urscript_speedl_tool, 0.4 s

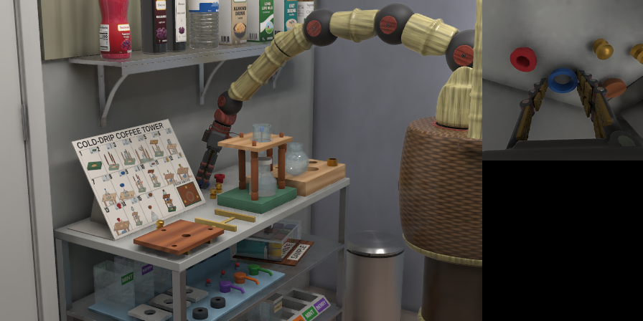R -131 631 2322, -34 94 2, -7 0 -100, 58. Base. Camera 657, 0 24 97, 100 0 0

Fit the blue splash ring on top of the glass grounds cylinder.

speedl(in_tool([-0.003, -0.002, -0.096, 0.00, -0.05, -0.01]), a=5)
rq_move(151)
set_base([0.000, 0.000, 0.000])
